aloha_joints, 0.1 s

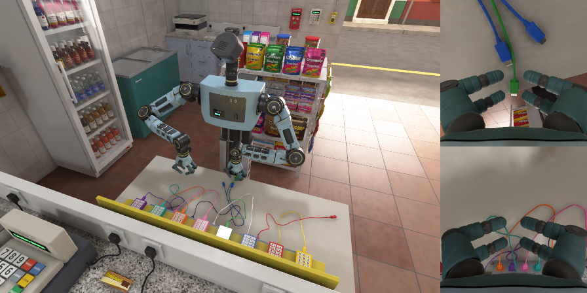R joints 40 57 -72 131 54 -87 -21, 311 -173 94, 0 0 -100, -2 100 0, 18, tips 19 -17 109, 19 17 109, -19 17 109, -19 -17 109. L joints 18 38 -83 129 22 -93 155, 181 79 19, 0 0 -100, -35 -94 0, 25, tips 19 21 109, 19 -21 109, -19 -21 109, -19 21 109. Torso joints 784. Base. Camera 1144 341 1013, -75 -27 -61, -35 94 0
[0.310, 0.662, -1.452, 2.251, 0.381, -1.622, 2.706, 0.23, 0.019, 0.021, 0.109, 0.019, -0.021, 0.109, -0.019, -0.021, 0.109, -0.019, 0.021, 0.109, 0.691, 0.994, -1.260, 2.285, 0.936, -1.525, -0.364, 0.16, 0.019, -0.017, 0.109, 0.019, 0.017, 0.109, -0.019, 0.017, 0.109, -0.019, -0.017, 0.109, 0.784, 0.000, 0.000, 0.000]

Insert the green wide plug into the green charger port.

[0.307, 0.666, -1.457, 2.238, 0.376, -1.596, 2.694, 0.22, 0.019, 0.021, 0.109, 0.019, -0.020, 0.109, -0.019, -0.020, 0.109, -0.019, 0.020, 0.109, 0.691, 0.994, -1.260, 2.285, 0.936, -1.525, -0.364, 0.16, 0.019, -0.018, 0.109, 0.019, 0.017, 0.109, -0.019, 0.017, 0.109, -0.019, -0.017, 0.109, 0.784, 0.000, 0.000, 0.000]
